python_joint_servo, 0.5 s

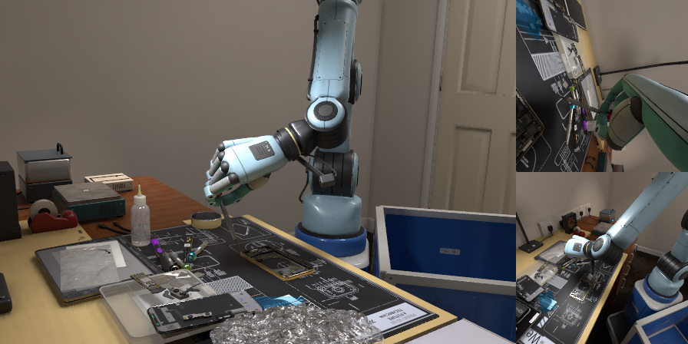R joints -91 2 7 131 93 -55 -95, 445 460 108, 66 -21 -72, 48 86 19, 0, tips 21 44 127, 22 65 129, 8 53 75, -12 51 67, -26 49 61. Camera 180 1314 361, 21 -96 -21, -98 -21 2
arm.servo_j([-1.582, 0.026, 0.122, 2.294, 1.623, -0.961, -1.663])
arm.gripper.move(0.000)
arm.move_thumb(0.021, 0.044, 0.127)
arm.move_index(0.022, 0.065, 0.129)
arm.move_middle(0.008, 0.053, 0.075)
arm.move_ring(-0.012, 0.051, 0.067)
arm.move_little(-0.026, 0.049, 0.061)

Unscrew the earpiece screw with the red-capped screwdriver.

arm.servo_j([-1.704, 0.137, 0.160, 2.254, 1.508, -1.227, -1.774])
arm.move_thumb(0.021, 0.048, 0.126)
arm.move_index(0.023, 0.062, 0.127)
arm.move_ring(-0.012, 0.050, 0.067)
arm.move_little(-0.025, 0.049, 0.061)
